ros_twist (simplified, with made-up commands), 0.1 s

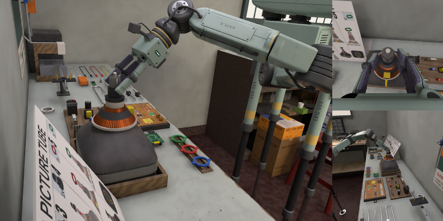R 823 -114 1012, 70 -13 -71, -18 -98 0, 49. Base. Camera 1146 447 1209, -61 -70 -38, -77 63 8

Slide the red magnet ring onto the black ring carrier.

twist: {linear: {x: -0.100, y: 0.024, z: 0.040}, angular: {x: 0.00, y: 0.00, z: 0.00}}
gripper: {position: 0.057}
cmd_vel: {linear: {x: 0.000, y: 0.000}, angular: {z: 0.00}}
